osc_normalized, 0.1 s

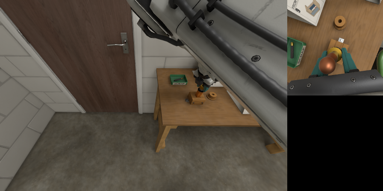R 751 -315 132, 3 -41 -91, -100 -8 0, 35. Base. Head -25 50. Camera 512 163 552, 58 -27 -77, -42 -91 0

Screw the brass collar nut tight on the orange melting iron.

[0.003, 0.000, 0.000, -0.001, -0.005, -0.156, 0.58, 0.000, 0.000, 0.000, 0.000, 0.000]
